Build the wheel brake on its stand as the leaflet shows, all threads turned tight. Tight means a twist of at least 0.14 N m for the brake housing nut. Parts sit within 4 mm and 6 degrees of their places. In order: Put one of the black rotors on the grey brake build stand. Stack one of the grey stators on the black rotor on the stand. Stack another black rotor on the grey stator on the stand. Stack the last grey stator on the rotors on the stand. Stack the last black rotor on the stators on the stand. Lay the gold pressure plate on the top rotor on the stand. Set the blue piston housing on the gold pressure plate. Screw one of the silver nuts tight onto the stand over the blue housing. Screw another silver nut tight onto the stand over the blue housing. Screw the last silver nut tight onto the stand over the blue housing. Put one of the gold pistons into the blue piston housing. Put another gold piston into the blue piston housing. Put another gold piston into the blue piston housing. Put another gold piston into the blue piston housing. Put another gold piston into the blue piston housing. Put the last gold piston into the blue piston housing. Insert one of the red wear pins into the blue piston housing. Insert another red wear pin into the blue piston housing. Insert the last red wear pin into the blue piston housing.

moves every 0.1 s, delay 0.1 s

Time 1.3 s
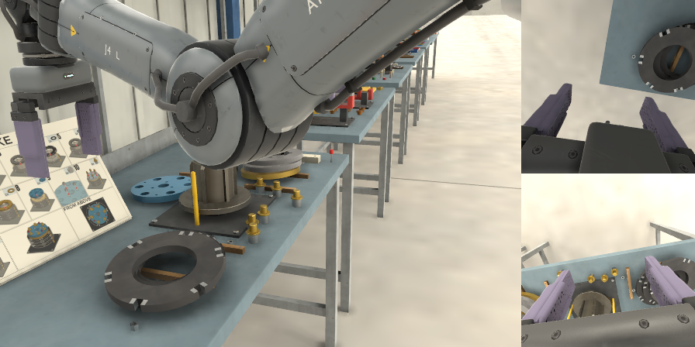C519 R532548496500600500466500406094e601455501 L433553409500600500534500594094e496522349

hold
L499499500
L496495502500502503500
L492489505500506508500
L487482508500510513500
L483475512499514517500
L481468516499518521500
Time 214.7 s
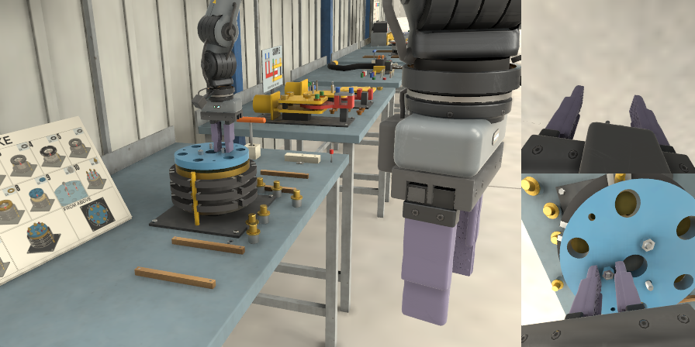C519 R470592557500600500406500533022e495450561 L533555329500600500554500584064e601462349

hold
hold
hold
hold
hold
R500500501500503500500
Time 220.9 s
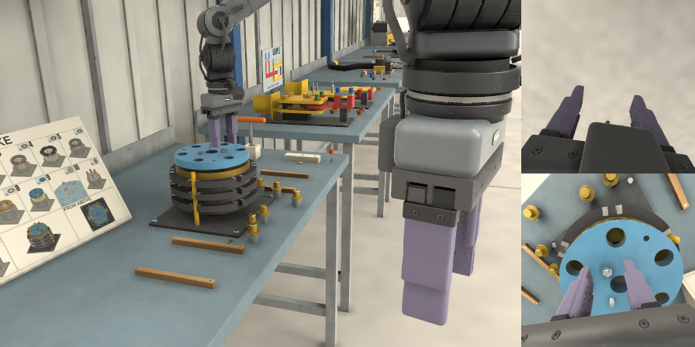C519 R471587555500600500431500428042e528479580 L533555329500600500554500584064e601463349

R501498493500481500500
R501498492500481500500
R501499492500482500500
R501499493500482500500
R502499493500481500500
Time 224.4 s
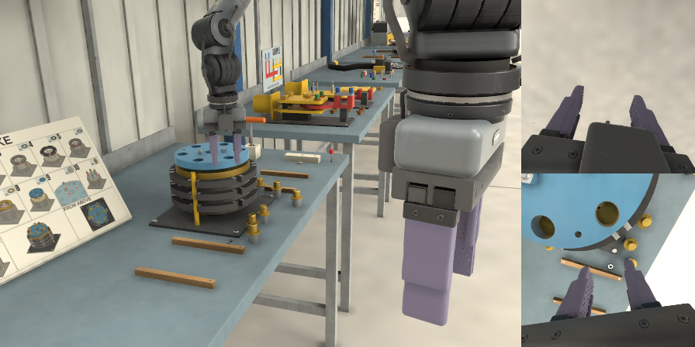C519 R474592528500600500598500522042e504469572 L533555329500600500554500584064e601463349

R500506496500481500500e495504497
R501506496500481500500
R501506496500482500500
R500506495500482500500
R500507496500482500500
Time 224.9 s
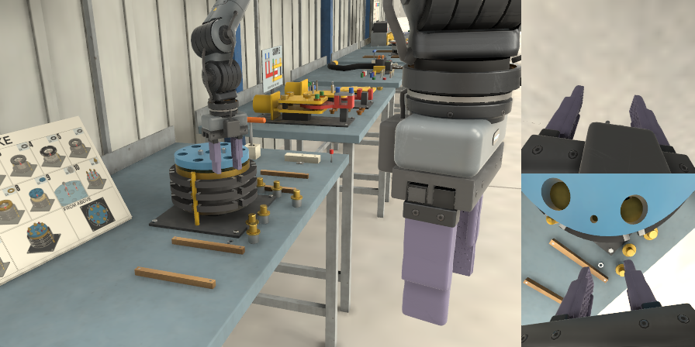C519 R475595525500600500584500555042e500470569 L533555329500600500554500584064e601463349

R501507496500481500500
R501506496500481500500
R501506496500482500500
R501507496500482500500
R501507496500481500500e494504496
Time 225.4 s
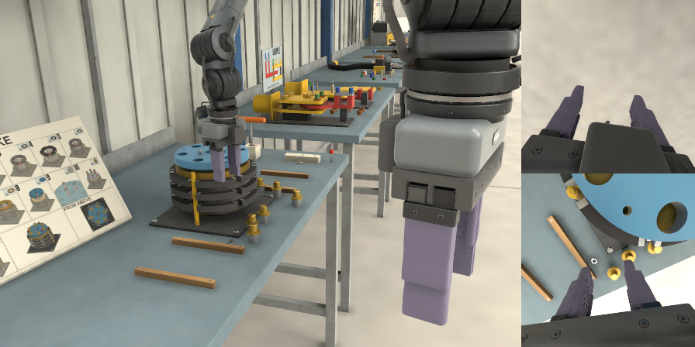C519 R475599523500600500559500581042e494471566 L533555329500600500554500584064e601463349

R500506496500481500500e494506496
R500506496500482500500
R501507496500482500500
R501507496500482500500
R501507496500481500500
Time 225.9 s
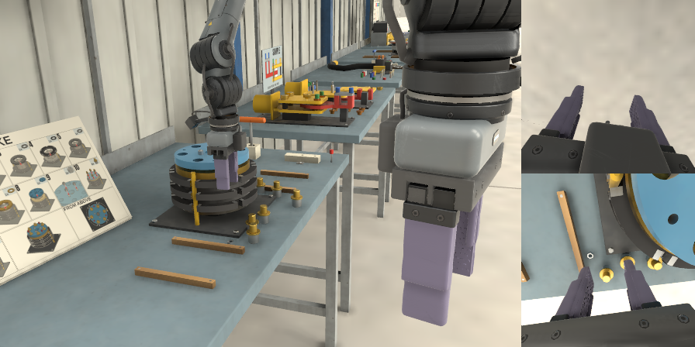C519 R475603521500600500526500597042e490473563 L533555329500600500554500584064e600462349

R501506496500481500500
R501506495500482500500
R501507496500482500500
R501507496500481500500
R500506496500481500500e496505496
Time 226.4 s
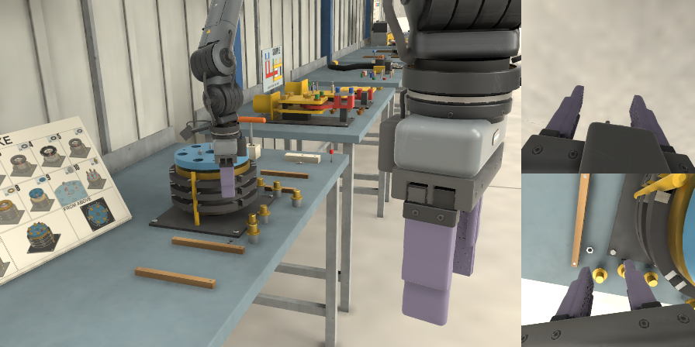C519 R476606518500600500490500599042e486474559 L533555329500600500554500584064e600462349

R500506496500482500500
R501506496500482500500
R501506496500482500500
R500507496500482500500
R500507496500481500500
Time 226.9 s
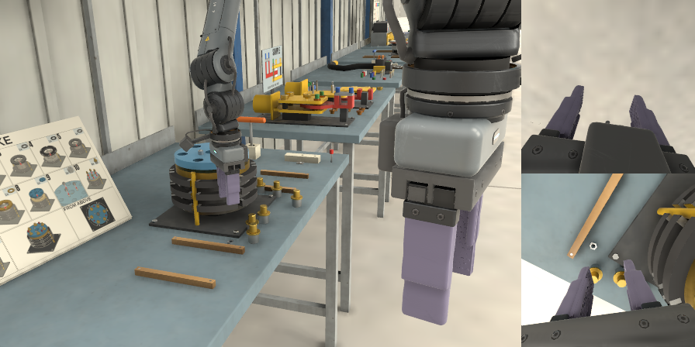C519 R476610516500600500452500588042e482477555 L533555329500600500554500584064e601462349

R501507496500481500500
R501506496500482500500
R501506496500482500500
R501507496500481500500
R501507496500481500500
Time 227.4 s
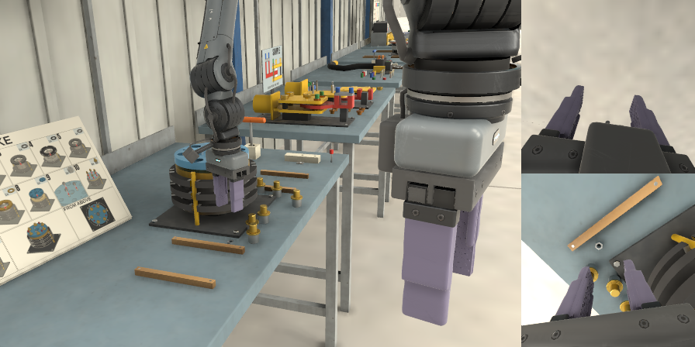C519 R476614514500600500424500565042e479480552 L533555329500600500554500584064e601463349

R501506496500482500500
R501506496500482500500
R500507496500481500500
R500507496500481500500
R501506496500482500500
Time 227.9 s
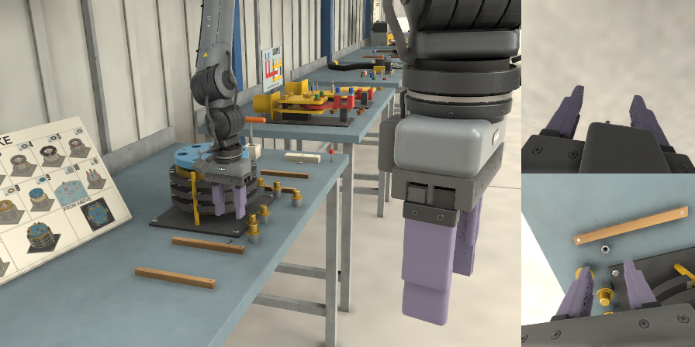C519 R476618511500600500406500533042e476483548 L533555329500600500554500584064e601463349

R501505496500485500500
R500504497500489500500
hold
R500501500500499500500
hold
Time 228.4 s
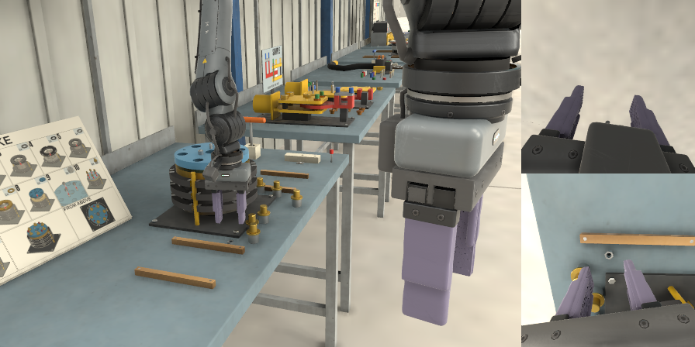C519 R477620510500600500401500513042e475484546 L533555329500600500554500584064e601463349

hold
R500499500500500500481
hold
R500500500
hold
hold
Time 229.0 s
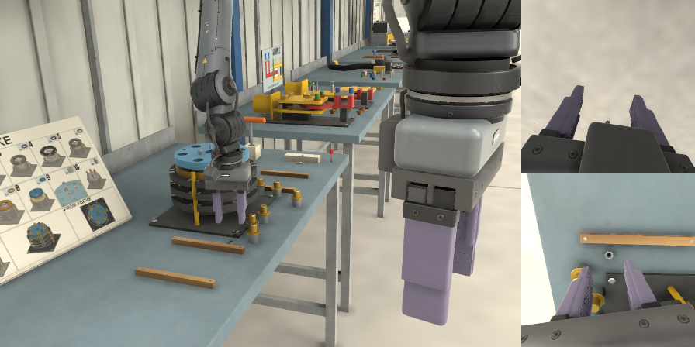C519 R477620510500600500401500513042e475484546 L533555329500600500554500584064e601463349

hold
R500502501
R499512502500497500500
R499522502500494499500
R499523501500495499500
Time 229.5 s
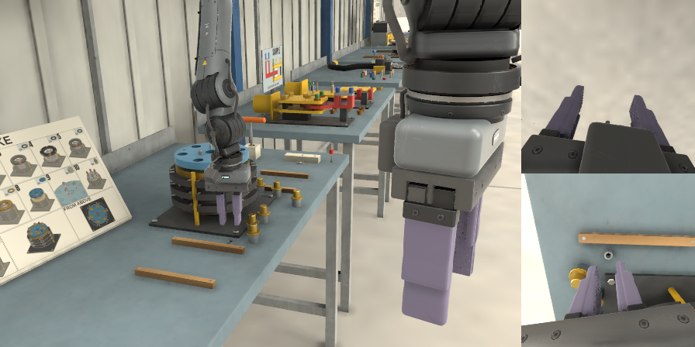C519 R476623510500600500401500511023e474485545 L533555329500600500554500584064e601463349

R499520501500497500500
R500518502
R500515501
R500508500
R500502500
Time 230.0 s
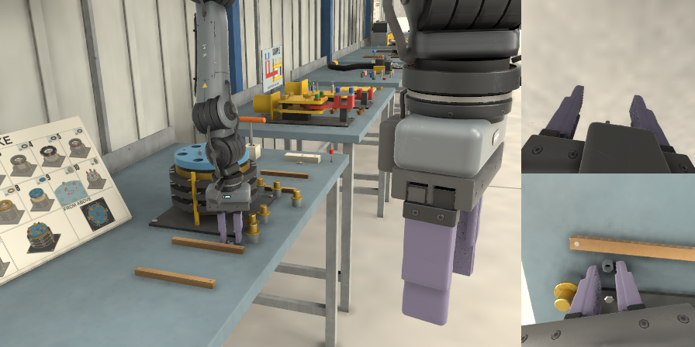C519 R476634511500600500400500505023e471493538 L533555329500600500554500584064e601463349

R500500500
R500500500500499500485
hold
hold
hold
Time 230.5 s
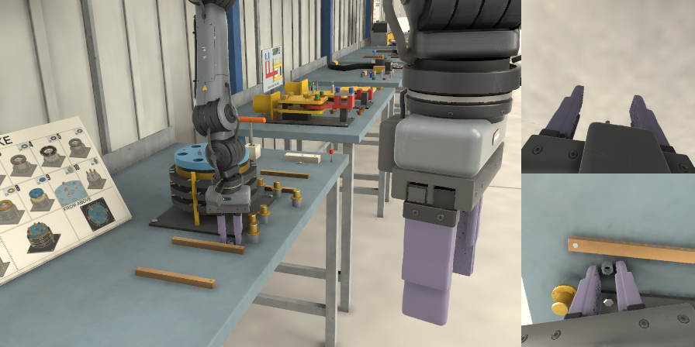C519 R476634511500600500400500505023e471493537 L533555329500600500554500584064e601463349

hold
hold
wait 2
R500488501500501500500
R499474504500502500500
R496463510500504500500
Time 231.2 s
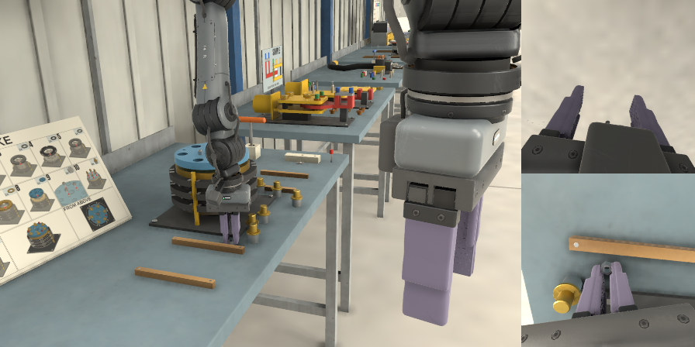C519 R476632511500600500400500505012e471492539 L533555329500600500554500584064e601463349

R495457515500505500500
R495454518500506500500
R495453519500507500500e531466538
R495452519500508500500
R495453520500508500500
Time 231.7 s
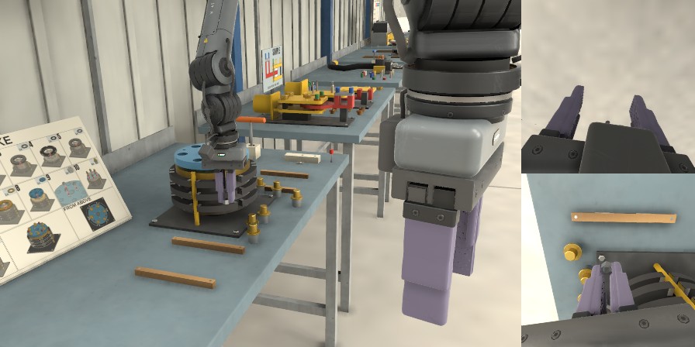C519 R474608519500600500401500515012e484474557 L533555329500600500554500584064e601462349

R493456525500507499500
R492462531500507499500
R489472539500508500500
R487484545500508500500e526485512
R486494548500508500500e518492508
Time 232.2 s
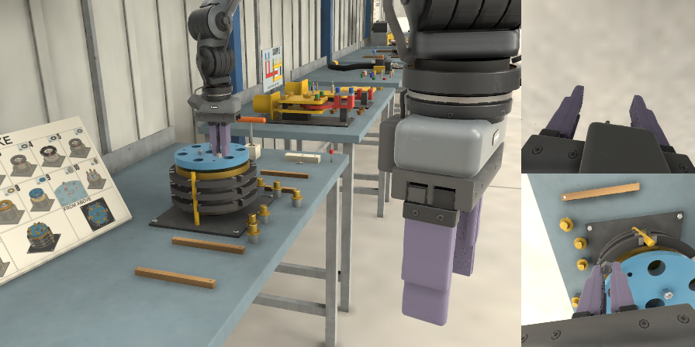C519 R470585538500600500405500531012e506457570 L533555329500600500554500584064e601463349

R486500549500507500500e511496505
R486503549500507500500e506499503
R486504547500507500500e503501502
R489504539500505500500e500503501
R492504528501503501500
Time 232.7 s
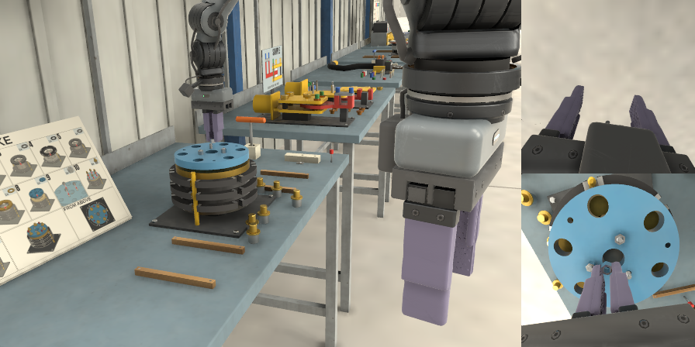C519 R464586562500600499410501543012e509456572 L533555329500600500554500584064e601463349

R496502514501502501500
R499500504500501500500
hold
hold
R500504499
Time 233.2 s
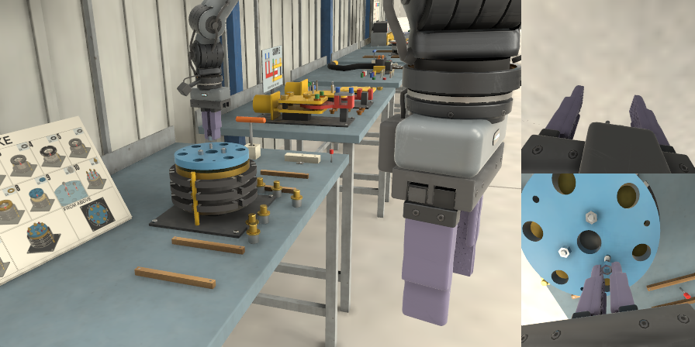C519 R462587570500600500411500546012e508457572 L533555329500600500554500584064e601462349

R500508500
R500509500
R500506500
R499504499
hold
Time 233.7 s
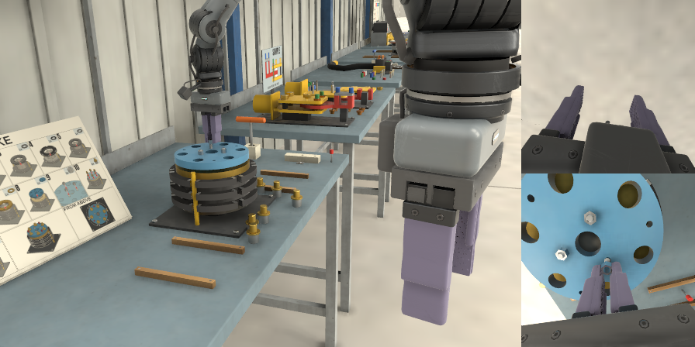C519 R462589570500600499411500546012e507459572 L533555329500600500554500584064e601462349

hold
R500498499
R500493499
R500492500
hold
hold
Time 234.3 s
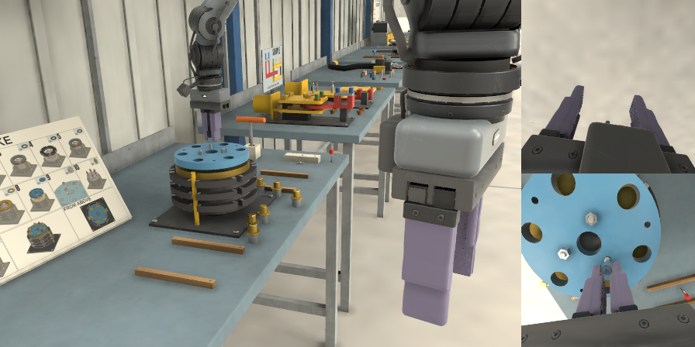C519 R462587570500600500411500546012e508457572 L533555329500600500554500584064e601462349

hold
R499504500
R499508499
R500508498
R500506499
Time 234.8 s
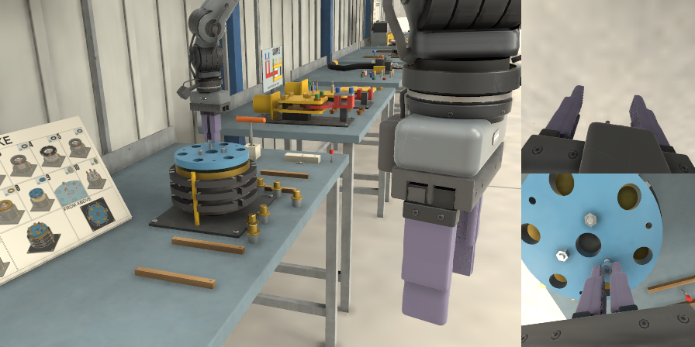C519 R462589570500600500411500546012e506459571 L533555329500600500554500584064e601462349

hold
R500501500
hold
hold
R500503500
R500505500500502500500e500505501
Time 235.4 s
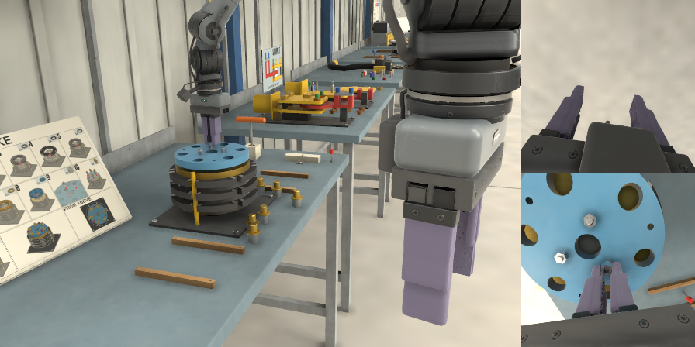C519 R462590570500600500411500546012e506459571 L533555329500600500554500584064e601462349

R501504499500513500500e504508504
R502502498500524500500e506508505
R502502498500529500500
R502502498500531500500
R502502498500531500500e507509505
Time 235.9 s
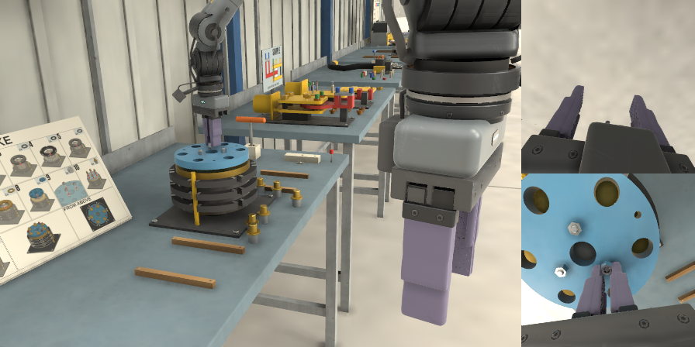C519 R462591569500600500433500574012e508462573 L533555329500600500554500584064e601463349

R501502498500530500500
R501502497500530500500
R501502497500531500500e507511505
R501502497500531500500
R500502497500530500500
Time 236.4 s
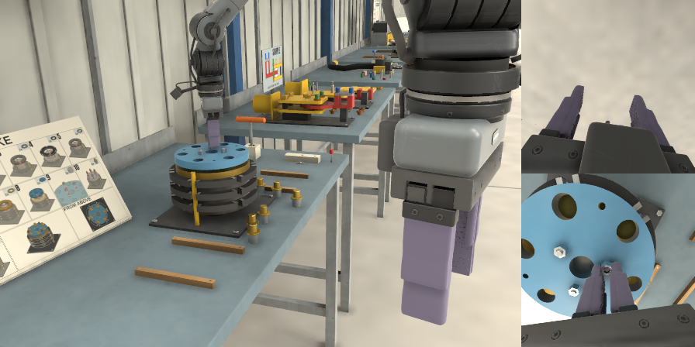C519 R463591568500600500485500599012e513466575 L533555329500600500554500584064e601462349

R500502497500530500500
R500502497500531500500e507512504
R500502498500531500500
R499502498500531500500
R499502498500530500500
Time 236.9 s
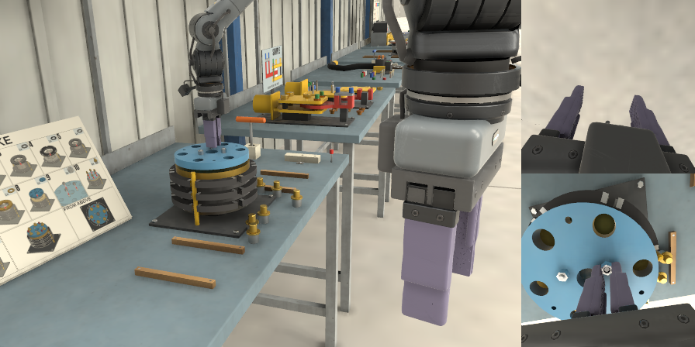C519 R462591567500600500547500588012e517472577 L533555329500600500554500584064e601462349

R499502498500530500500e506512503
R499502498500531500500
R499502498500531500500
R499502498500530500500e504513502
R499502499500530500500
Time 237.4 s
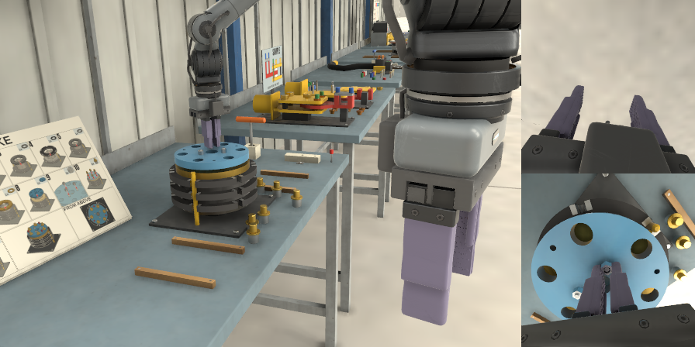C519 R462591566500600500585500553012e519476578 L533555329500600500554500584064e601462349

R498502499500531500500
R498502499500531500500
R498502499500531500500e506513501
R498502500500530500500
R499502500500530501500
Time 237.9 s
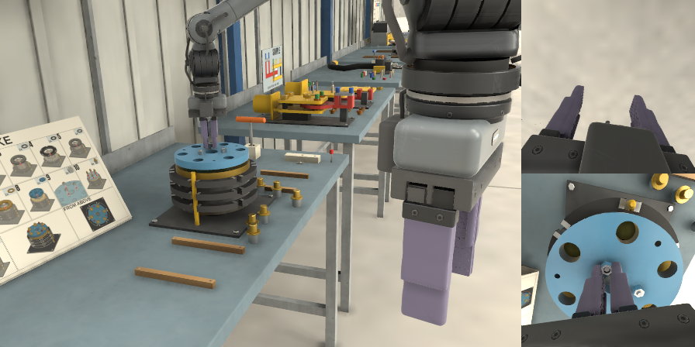C519 R460591566501600500600499493012e521484579 L533555329500600500554500584064e601463349

R499502500500531501500
R499502500500531500500e505512500
R499502501500531500500
R499502501499530500500
R499502501499530500500
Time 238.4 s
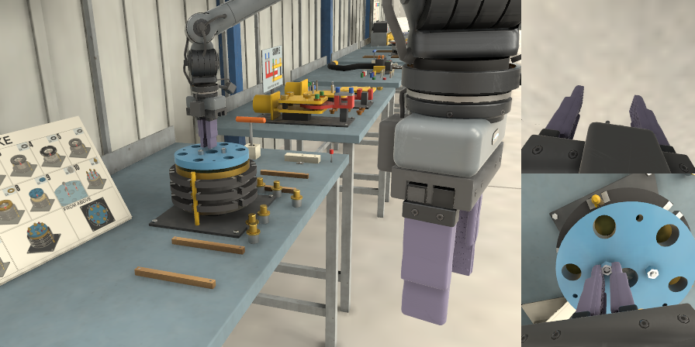C519 R459591566500600500582500443012e523488579 L533555329500600500554500584064e601463349

R499502501500531500500e499503499
R500502501500531500500
R500502501500530500500
R500502502500530500500e498498500
R500502502500531500500
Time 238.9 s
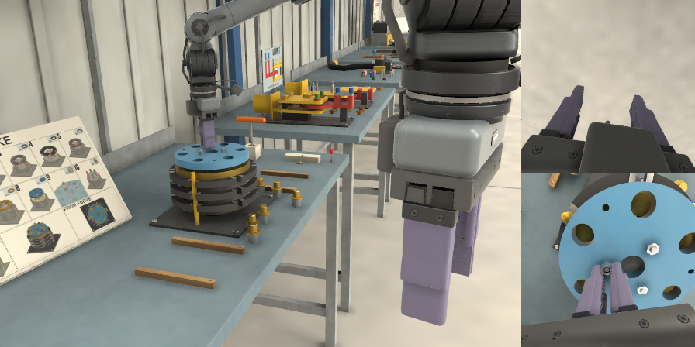C519 R458591567500600500538500408012e524491578 L533555329500600500554500584064e600462349

R501502502500531500500
R501502502500530500500e501501500
R501502502500530500500e498497500
R501502502500531500500
R502502501500531500500e501501500
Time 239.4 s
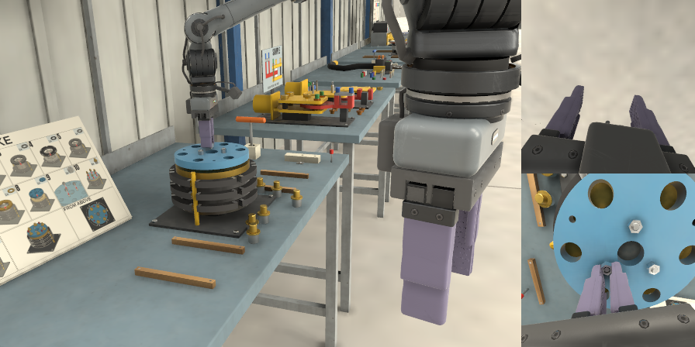C519 R458591568500600500476500403012e523490578 L533555329500600500554500584064e601462349

R502502501500531500500e502496501
R502502501500530500500
R502502501500530500500
R502502501500531500500
R503502501500531500500e504500501
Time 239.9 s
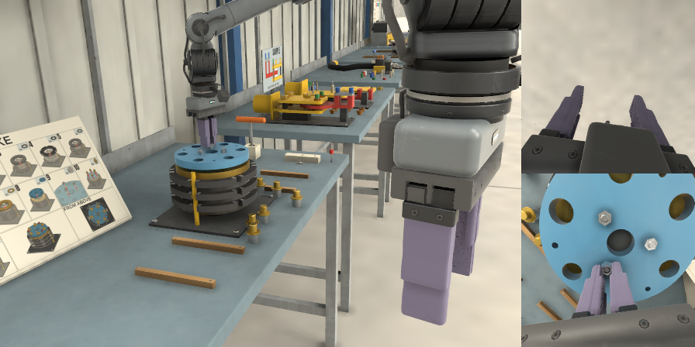C519 R459591569500600500426500432012e525492579 L533555329500600500554500584064e601463349

R503502500500528500500
R502502500500517500500
hold
hold
R500500499
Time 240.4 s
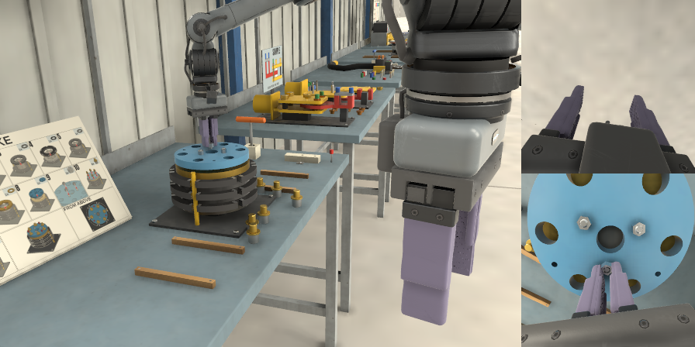C519 R459591570500600500411500454012e525492579 L533555329500600500554500584064e601463349

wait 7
R500500500500500500510
hold
hold
hold
hold
hold
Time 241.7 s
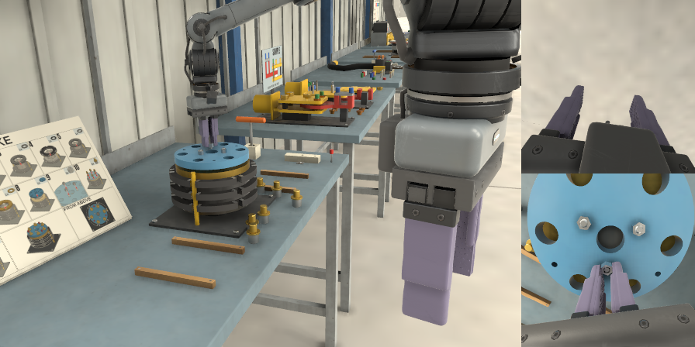C519 R459591570500600500411500454022e525492579 L533555329500600500554500584064e601463349

R500500500
R501501498
R503501494
R504501494500501500500
hold
R500500500500486500500
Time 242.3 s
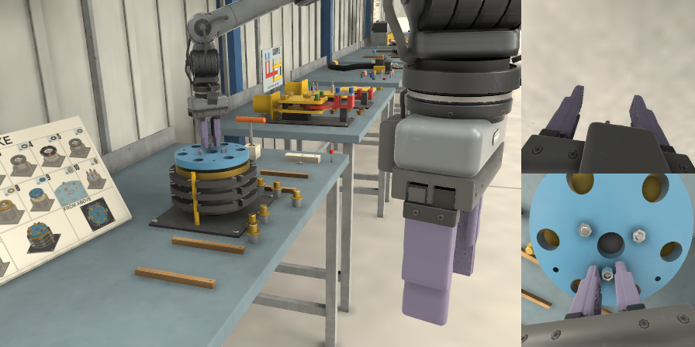C519 R460592568500600500411500455022e526492579 L533555329500600500554500584064e601463349

R500500500500464500500
R500500500500451500500e495483501
R500500500500448500500
R500499500500448500500
R500499500500448500500e492485499
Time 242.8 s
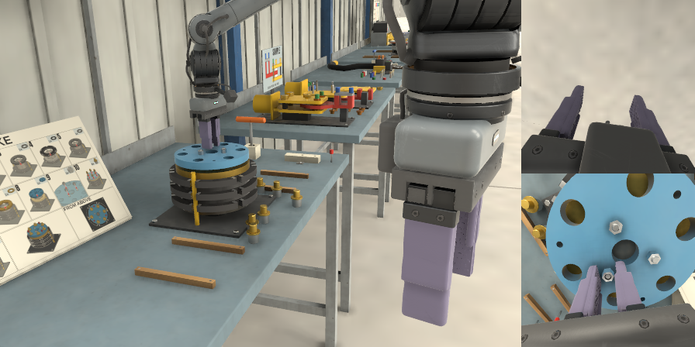C519 R461592568500600500457500410022e523485579 L533555329500600500554500584064e601463349

R500500500500448500500
R500500500500448500500
R500499500500448500500
R500499500500448500500e490483496
R500500500500448500500
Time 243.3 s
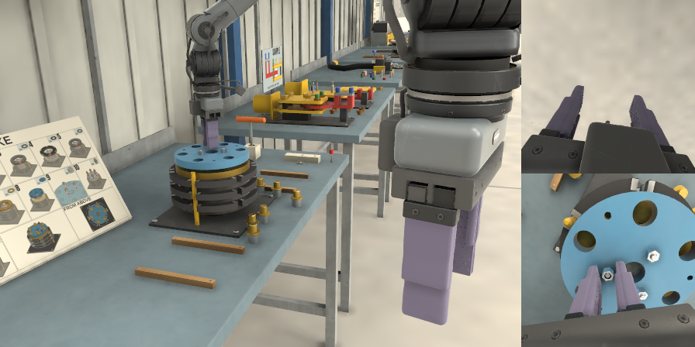C519 R460591568500600500554500416022e518475578 L533555329500600500554500584064e601463349

R500500501500448500500e488486494
R500500500500448500500
R500499500500448500500
R499499500500448500500e489486493
R500499500500448500500
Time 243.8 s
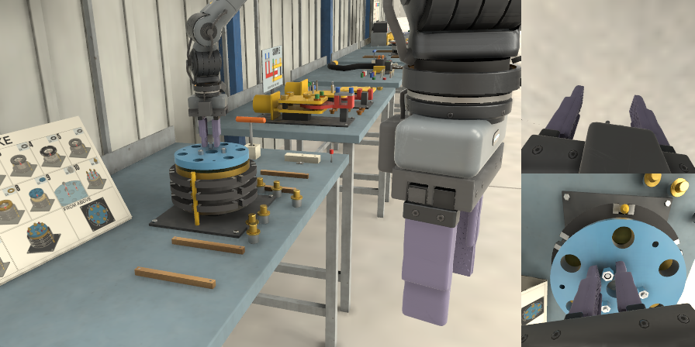C519 R461591568500600500600500500022e511466575 L533555329500600500554500584064e601463349

R500500500500448500500e490489493
R500500500500448500500
R500499500500448500500
R500499500500448500500e491489492
R500500500500448500500
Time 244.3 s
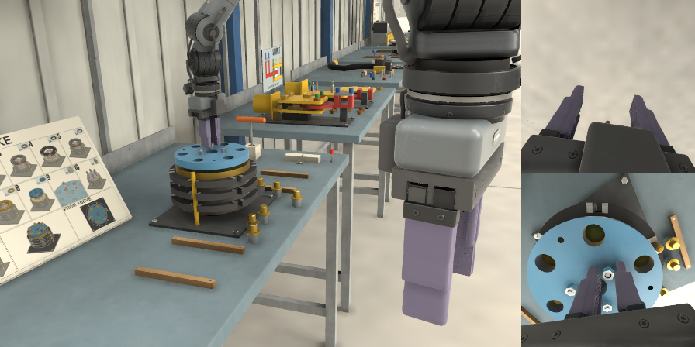C519 R461591568500600500553500585022e504460570 L533555329500600500554500584064e601463349

R500500500500448500500
R500500500500448500500e490492491
R500499500500448500500
R500499500500448500500
R499500500499448500500e491494491
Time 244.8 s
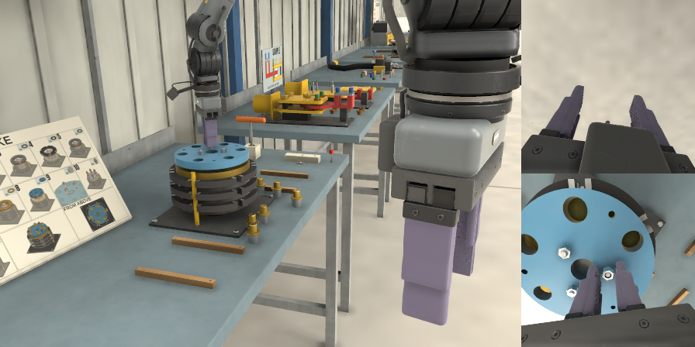C519 R461591568500600501448500586022e497454564 L533555329500600500554500584064e601463349

R500500500499462500500
R500500500500483500500
hold
R500500500500500500486
hold
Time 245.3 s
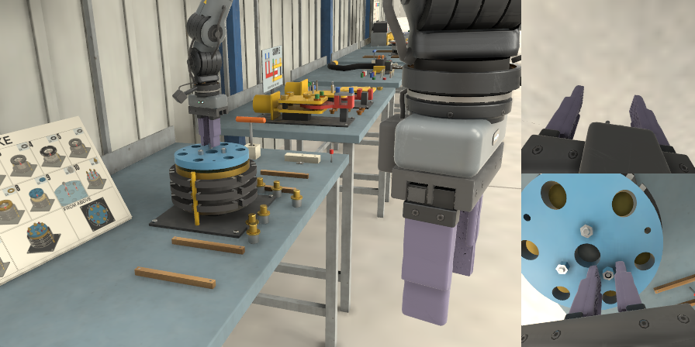C519 R460591568500600500416500554022e495453562 L533555329500600500554500584064e601463349

hold
hold
hold
R500500500500514500500
R500500500500535500496
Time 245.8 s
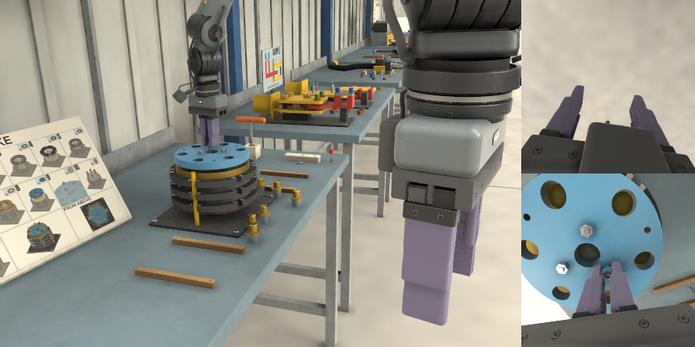C519 R461591568500600500416500554012e495453562 L533555329500600500554500584064e601463349

R500500500500548500500e512505511
R500500500500551500500
R500500500500551500500
R500500500500551500500e511508510
R500500500500551500500
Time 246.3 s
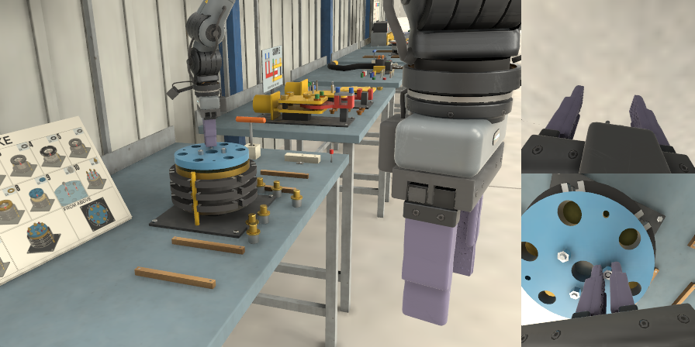C519 R460591568500600500495500600012e502457568 L533555329500600500554500584064e601463349

R500500500500551500500
R500500500500551500500e513510510
R500500500500551500500
R500500500500551500500
R500500500500551500500e511512508
